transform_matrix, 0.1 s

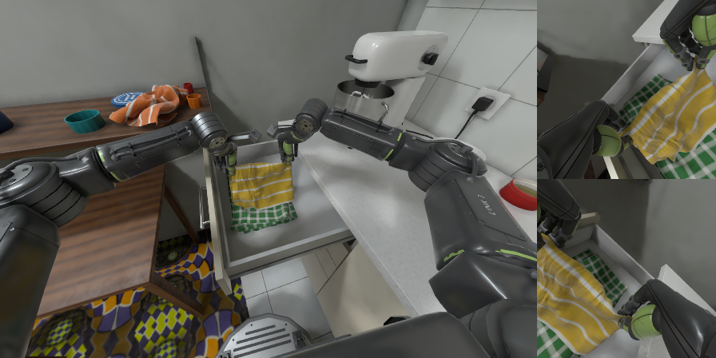R 581 -183 923, -9 -2 -100, 98 20 -10, 0, tips 13 37 125, 21 50 125, 5 53 126, -13 47 122, -27 49 109. L 567 6 922, -10 1 -100, -98 17 10, 0, tips 13 -43 124, 17 -56 125, 2 -52 127, -13 -47 122, -28 -49 109. Base. Head -12 45. Camera 104 -18 1335, 69 -15 -71, -21 -98 0
right matrix: -0.197 0.976 -0.095 0.581 0.980 0.195 -0.022 -0.183 -0.003 -0.097 -0.995 0.923; gripper: 0.000; thumb: 0.013 0.037 0.125; index: 0.021 0.050 0.125; middle: 0.005 0.053 0.126; ring: -0.013 0.047 0.122; little: -0.027 0.049 0.109
left matrix: -0.166 -0.981 -0.095 0.567 -0.986 0.166 0.010 0.006 0.006 0.096 -0.995 0.922; gripper: 0.000; thumb: 0.013 -0.043 0.124; index: 0.017 -0.056 0.125; middle: 0.002 -0.052 0.127; ring: -0.013 -0.047 0.122; little: -0.028 -0.049 0.109
base: 0.000 0.000 0.000
head: -0.209 0.785

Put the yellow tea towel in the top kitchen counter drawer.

right matrix: -0.196 0.980 -0.030 0.601 0.981 0.196 -0.008 -0.182 -0.002 -0.031 -1.000 0.907; thumb: 0.019 0.071 0.108; index: 0.019 0.030 0.116; middle: 0.005 0.042 0.121; ring: -0.013 0.048 0.122
left matrix: -0.167 -0.985 -0.036 0.587 -0.986 0.167 -0.002 0.008 0.008 0.035 -0.999 0.906; thumb: 0.019 -0.075 0.107; index: 0.020 -0.038 0.118; middle: 0.005 -0.040 0.120; little: -0.027 -0.049 0.109
